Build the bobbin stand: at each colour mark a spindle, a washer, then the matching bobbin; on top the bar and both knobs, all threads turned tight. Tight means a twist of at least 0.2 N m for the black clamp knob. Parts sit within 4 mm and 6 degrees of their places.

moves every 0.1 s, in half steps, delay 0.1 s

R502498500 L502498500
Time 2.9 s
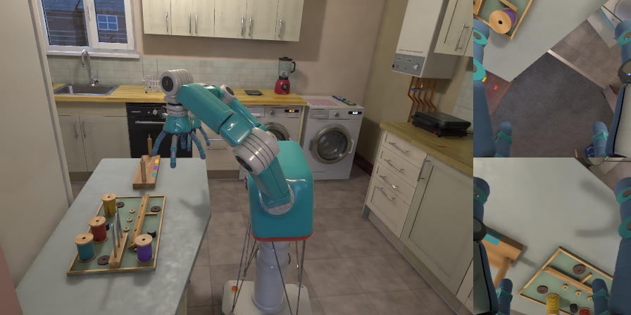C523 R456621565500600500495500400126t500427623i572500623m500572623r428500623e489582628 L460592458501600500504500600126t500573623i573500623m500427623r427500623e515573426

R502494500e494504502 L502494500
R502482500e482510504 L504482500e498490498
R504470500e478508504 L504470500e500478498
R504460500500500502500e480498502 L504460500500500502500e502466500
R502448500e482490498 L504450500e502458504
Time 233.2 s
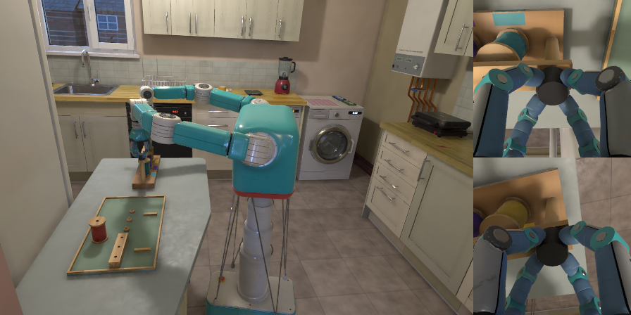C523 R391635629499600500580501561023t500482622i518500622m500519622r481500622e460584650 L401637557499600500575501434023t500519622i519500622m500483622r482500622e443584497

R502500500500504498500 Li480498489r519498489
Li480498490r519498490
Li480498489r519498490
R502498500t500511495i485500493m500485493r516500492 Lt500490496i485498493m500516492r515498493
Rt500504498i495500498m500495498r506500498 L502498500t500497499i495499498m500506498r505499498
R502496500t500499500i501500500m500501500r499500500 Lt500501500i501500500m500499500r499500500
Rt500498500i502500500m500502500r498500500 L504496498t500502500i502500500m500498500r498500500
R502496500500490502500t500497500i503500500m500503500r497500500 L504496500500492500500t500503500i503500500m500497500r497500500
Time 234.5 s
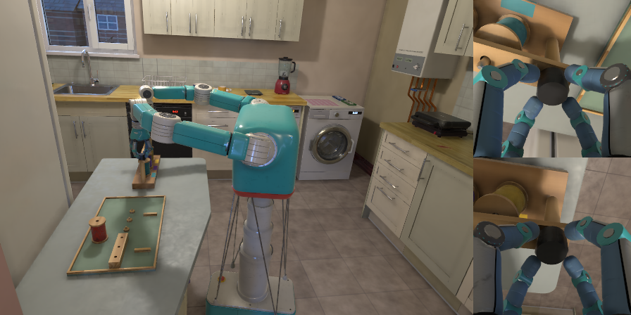C523 R390634629500600500540500592038t500475623i525500622m500526622r474500623e460585650 L401636557500600500597500477033t500524622i524500623m500477623r477500622e443583497

R502496500500390502500 L502496500502392500500t500502501
R502496500500388500500t500499500 L502496500502390500500i501500501r498500501
R502498498500390500500e500500498 L502496498500392502500t500501501m500499501
R502498498500390500500 L502498500500392502500m500499500e504484502
R502496502500390500500 L502498500502392502500m500499500
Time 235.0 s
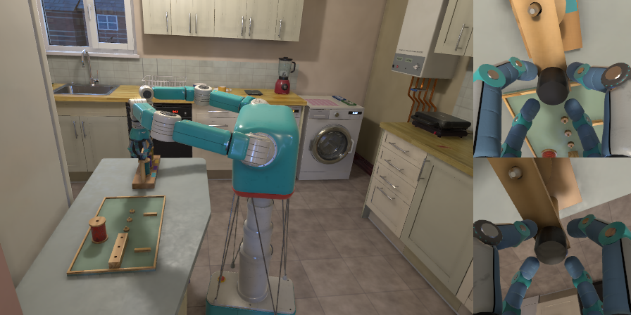C523 R390635628500600500441500581040t500473623i527500623m500527623r473500623e460585650 L401636557500600499570501572040t500527623i527500623m500474623r473500623e443581498

R502496500500390500500 L502496500502390502500
R502498500500390500500 L502498500502392500500
R502496500500390502500 L502496500502392500500
R502496500500390500500e502498500 L502496500502392500500
R502496500500390500500 L502496500500392502500
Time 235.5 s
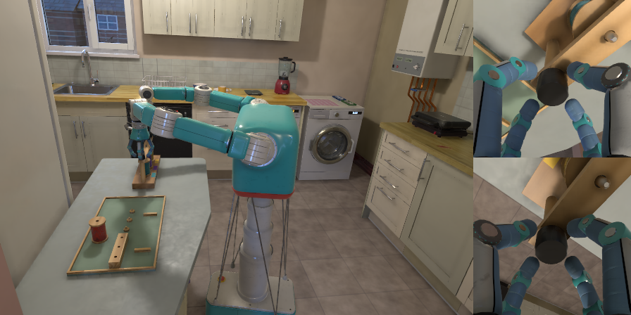C523 R390634628500600500401500490041t500473623i527500623m500527623r473500623e460586650 L401636557500600500474500597041t500527623i527500623m500473623r473500623e444578498

R502498498500390500500 L502498500500390502500
R502500500500390500500 L502500500502390500500
R502496502500390500500 L502496502502392500500
R502496500500390502500 L502496500502392502500
R502496500500388502500e502496502 L502496500500392502500
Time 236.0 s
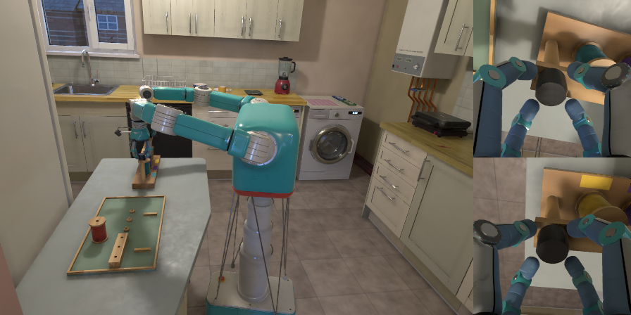C523 R390635629500600500458500409041t500473623i527500623m500527623r473500623e460587650 L401636557500600500404500528041t500527623i527500623m500473623r473500623e444576499

R502496500500388500500 L502496500500390500500
R502496500500390500500 L502498500502390500500
R502496500500392500500 L502496500502392502500
R502498500500390500500 L502496500502392502500
R502498500500390500500e500500498 L502496500502392500500
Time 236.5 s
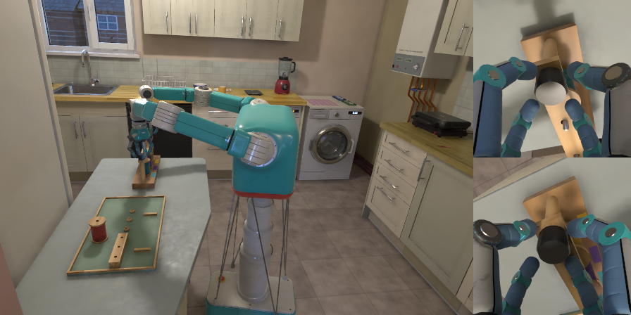C523 R390634629500600500558500418041t500473623i527500623m500527623r473500623e460587650 L401636557499600500427499432041t500527623i527500623m500473623r473500623e445574499

R502498500500390502500 L502498500502392500500
R502496500500390502500 L502498500502392500500
R502496500500398500500 L504496500500400500500
R502496498500436500500 L502496500500436500500
R502498500500476500500
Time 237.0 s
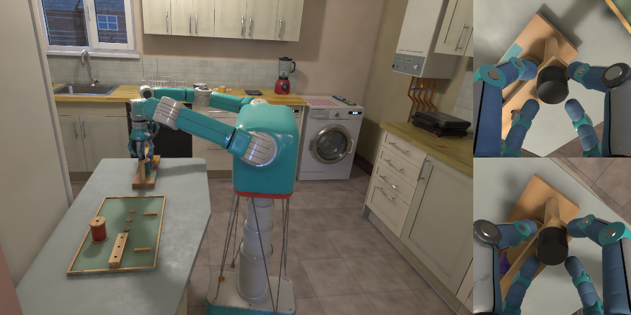C523 R390634629500600500600500506041t500473623i527500623m500527623r473500623e460588650 L401636557500600499518500402041t500527623i527500623m500473623r473500623e446571501

hold
hold
Rt500503501i495500500m500495500r503500501 Lt500495500i495500500m500504500r505500500
Rt500510501r510500501 Lt500494500i494500500m500511500r506500500
Rt500510500i494500500m500494500r510500500 Lt500494500i494500500m500510500r506500500
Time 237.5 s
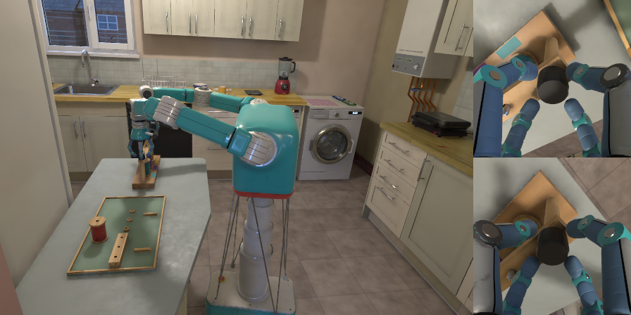C523 R390635629500600500599500517037t500474623i525500623m500525623r474500623e460588650 L401636557500600500527500404037t500525623i525500624m500474623r475500623e446571501

Rt500506500i494500500m500494500r507500500 L502498500t500494500i494500500m500505500r506500500
Rt500503500i494500500m500494500r502500500 Lt500497500i497500500
Rt500505497i494500497m500493497r508500496 Lt500494497i491500496m500509496r509500496
Rt500510495i489500494m500488494r515500493 Lt500488494i483500491m500518491r516500492
Rt500510495i489500494m500487493r515500492 Lt500489494i484500492m500516492r515500492
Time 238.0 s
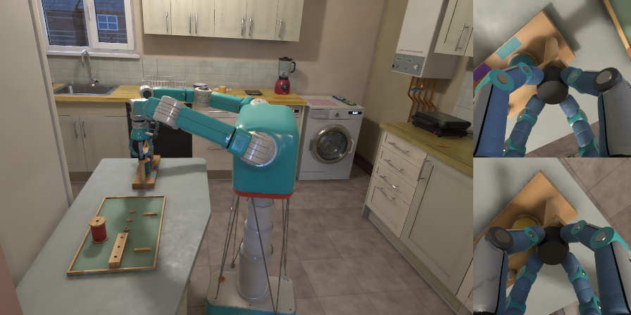C523 R390635629500600500599500517025t500482623i519500623m500520624r481500624e460588650 L401636557500600500527500404024t500520623i519500623m500482623r481500623e446571501

Rt500510495i488500494m500486493r516500492 Lr513500493
Rt500511495i487500494m500485493r517500492 Li486500493
R502496500
R502498500 L502498500
R502500500500508500500 L502500500500506500500
R502500500500546500500e502496500 L502500500500544500500
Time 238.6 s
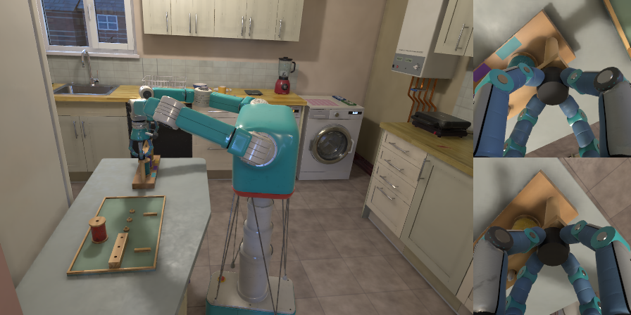C523 R390635628500600500599500516024t500483623i519500623m500520623r482500623e460588650 L401637557500600500527500404023t500519623i519500623m500483622r482500622e446571501

R502500500500588500500 L502500500498586500500
R502500500500606500500t500512494i484500492m500483491r518500491 L502500500498604500500t500489495i485500492m500516492r514500493
R502500500500610500500t500514493i482500491m500481490r520500489 L502500500498608500500t500488494i483500491m500518491r516500492
R502500500500610500500t500515491i480500489m500479488r522500487e500496500 L500500500500610500500t500486493i481500490m500520489r518500491
R502500500500610500500t500515492 L500500500498608500500t500485492i480500489m500521488r519500490
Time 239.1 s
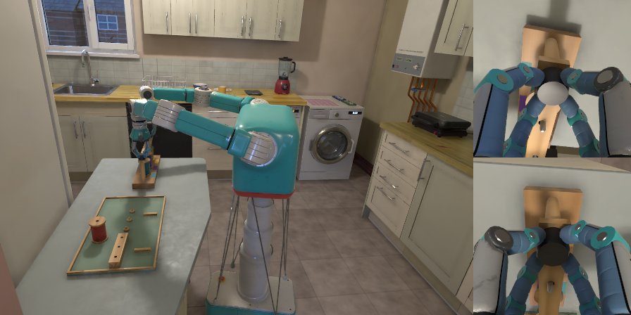C523 R391635629500600500577500436023t500483623i519500622m500519622r482500623e460588650 L402637557499600500446499416023t500519623i519500622m500483622r482500622e445573500

R502500498500610498500 L500500500498608500500
R502498498498610498500t500514493i483499491m500481491r520499490 L500500500498610500500
R500498498500610500500t500515492i481499490m500479489r522499488e500496498 L500500498498608500500
R500500498500610500500i481499490r522499488 L500500500498608500500
R500500498500610500500r522499488 L500500500498608498500
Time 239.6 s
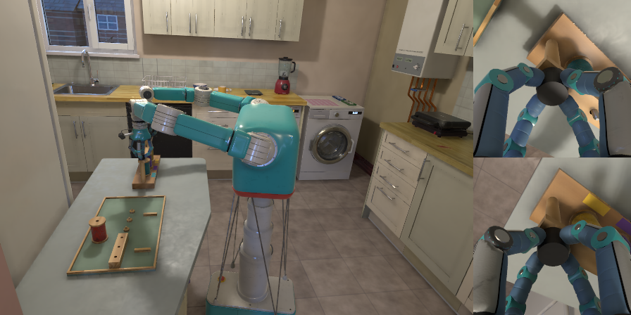C523 R391635629500600500483500401023t500483623i519500622m500519622r482500623e460587650 L402637557499600499400499503023t500519622i518500622m500483622r482500622e444576498

R500498498500610500500i481499490r522499488 L500500500500608498500
R500498498500610500500e500494498 L500500500500610500500
R500500498500610500500 L500500500498608500500
R500500498500610500500 L500500502498608500500
R500498500498610500500 L500500502498608500500
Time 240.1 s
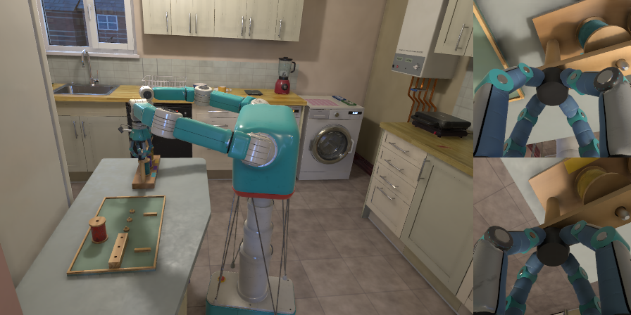C523 R391635629500600501406500465023t500483623i518500622m500519622r482500623e460586650 L402637557499600499451500587023t500519622i518500622m500483622r482500622e444579498

R500498500498610500500e500498502 L500500502500608500500
R498498500500610500500 L500500502500608498500
R498498500500610500500 L500500502498610498500
R500498500500610500500t500514493i483499491m500481490r520499490e500494500 L500500502498610500500
R500498500500610500500t500515492i481499490m500479489r522499488 L502500502500610500500
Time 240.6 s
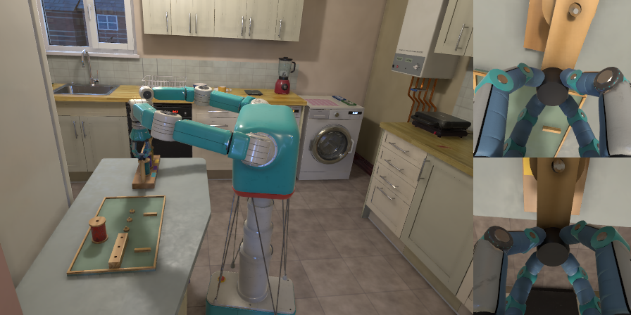C523 R391635628500600500422500563023t500483623i518500622m500519622r482500623e460586650 L402637557500600499549501587023t500519622i518500622m500483622r482500622e443581498

R500498500500610500500t500513493i484499492m499482491r519499490 L502500502500608500500
R500498502500610500500t500515493i482499491m499480490r521499489 L502500502498608500500
R500498502500612500500t500515492i481499490m499479489r522499488e502492500 L502498502498610498500
R502498502502612500500i481499490r522499488 L502498500498610498500
R502498502502610500500i481499490r522499488 L502500500500608500500
